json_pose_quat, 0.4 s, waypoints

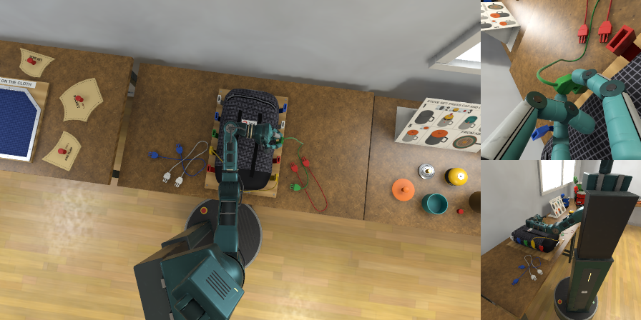R 437 407 183, 71 -31 -64, -60 22 -77, 36, tips 0 29 107, 22 13 157, -21 12 157. Base. Camera 205 205 1524, 2 12 -99, 96 -28 -1
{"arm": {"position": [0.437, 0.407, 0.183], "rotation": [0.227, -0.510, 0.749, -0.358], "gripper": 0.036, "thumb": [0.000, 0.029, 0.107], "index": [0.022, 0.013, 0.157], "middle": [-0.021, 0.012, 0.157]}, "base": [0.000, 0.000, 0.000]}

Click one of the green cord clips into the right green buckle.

{"arm": {"position": [0.437, 0.406, 0.166], "gripper": 0.021, "thumb": [0.000, 0.029, 0.106], "index": [0.003, 0.002, 0.150], "middle": [-0.002, 0.001, 0.149]}}
